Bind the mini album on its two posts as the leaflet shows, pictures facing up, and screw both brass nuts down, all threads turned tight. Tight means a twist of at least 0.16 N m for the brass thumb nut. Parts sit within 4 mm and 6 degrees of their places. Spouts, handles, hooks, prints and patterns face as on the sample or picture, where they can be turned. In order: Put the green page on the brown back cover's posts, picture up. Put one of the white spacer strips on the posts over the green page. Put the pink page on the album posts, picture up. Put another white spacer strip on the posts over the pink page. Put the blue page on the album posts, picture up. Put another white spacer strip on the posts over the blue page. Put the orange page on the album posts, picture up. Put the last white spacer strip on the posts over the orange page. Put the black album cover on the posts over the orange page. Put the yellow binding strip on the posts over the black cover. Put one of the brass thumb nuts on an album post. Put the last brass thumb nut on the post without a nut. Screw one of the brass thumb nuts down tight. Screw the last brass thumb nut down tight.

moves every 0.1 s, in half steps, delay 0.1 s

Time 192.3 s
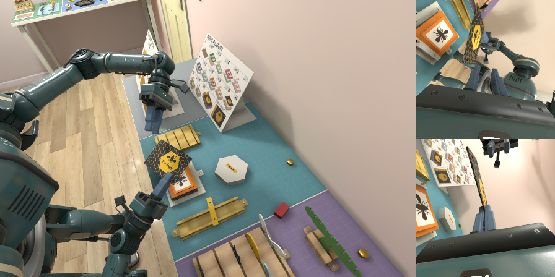C549 R463640337560469573479405477001e409668226 L448621363484553417468417454026e384598429

R497530503482530508500 L498524493502512472500
R497532503482530511500 L497534489503514470500
R497532503482528511500 L495538487502514469500
R497530503480528509500 L492546485502514469500
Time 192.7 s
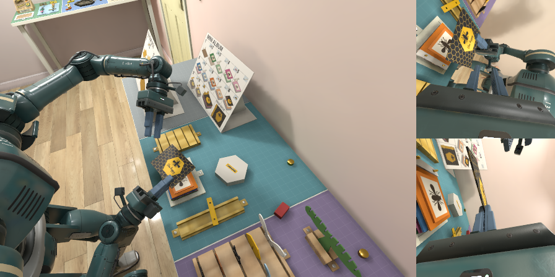C549 R463646338577482561482402494001e401672234 L447626362487557419448427456026e383600430

R497530503482528508500e486514542 L491552483503512470500e486516506
R496528502485526508500e503508535 L491556480505512472500
R497526500488522507500e511504529 L492558479503512473500
R497528500492516506500e515502519 L491558480502510477500
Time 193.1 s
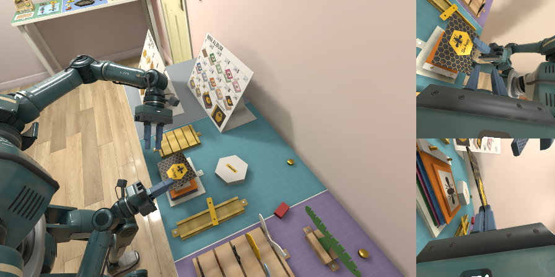C549 R462653338589495546489401510001e398675242 L445637358493561421429442461026e380604431

R499532501493510504500e512502511 L491552480502508483500
R500532500496506502500e514498502 L492540485501506487500
R500528500e513498495 L494528489500504492500
R500518500 L498516496
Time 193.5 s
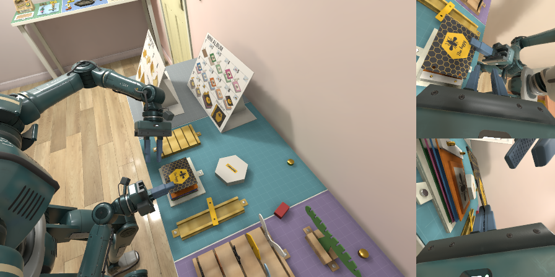C549 R461660338593500538494402516001e401675245 L444648354496563422419453466026e379609431

hold
hold
hold
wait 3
R496502510500498500500
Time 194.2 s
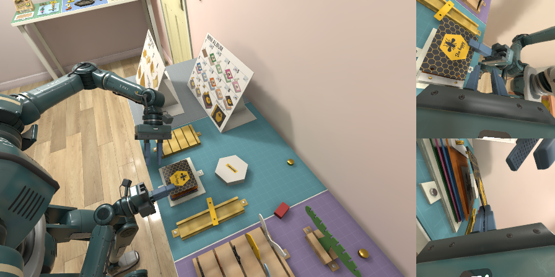C549 R461662338593500538493402516001e401675245 L443650353497563422418454466026e378610431

R491504522
R491506522500498500500
R493508513500498500500
R497512506e508498500
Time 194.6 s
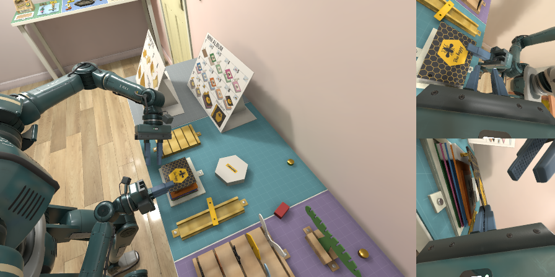C549 R460663341592500539493402516001e401676247 L443650353497563422418454466026e378610431

R499516501e514496497
R500516500e511498497
R500514500
R500508500
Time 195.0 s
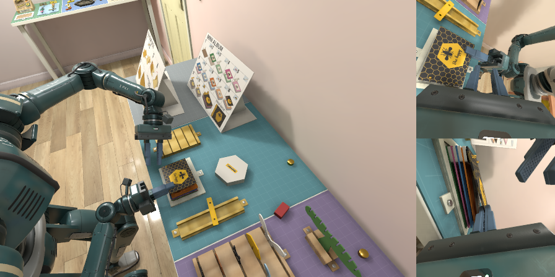C549 R460666342592500539493402516001e403675247 L443650353497563422418454466026e378610431

hold
L500500500
hold
hold
R500504500
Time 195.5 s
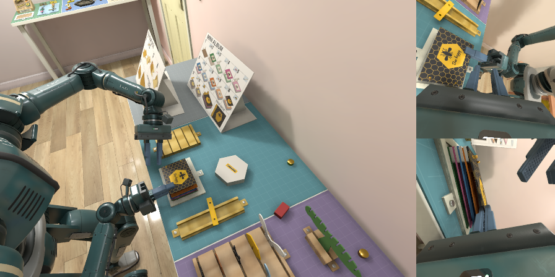C549 R460666342592500539493401515001e403675247 L443650353497563422418454466026e378610431

R500504500496500499500
hold
hold
R500504500496500499500
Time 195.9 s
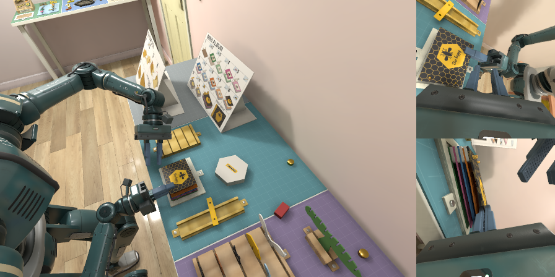C549 R460666342592500539493401516001e403675247 L443650353497563422418454466026e378610431

hold
hold
R500504500497500500500
R500502500497500500510
R500502500497500500509
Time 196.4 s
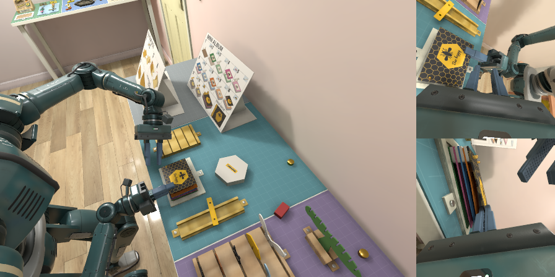C549 R460666342592500539493401516001e403675247 L443650353497563422418454466026e378610431

hold
hold
hold
Re518496498
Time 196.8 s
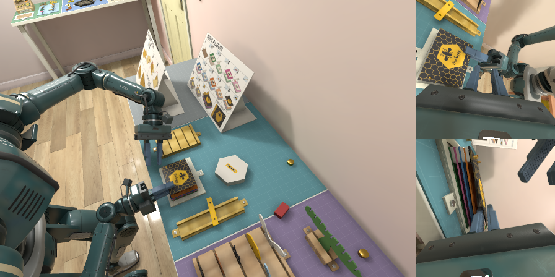C549 R460666342592500539493402516009e403675247 L443650353497563422418454466026e378610431

Re535492497
Re539490496
R493502496
R481502491
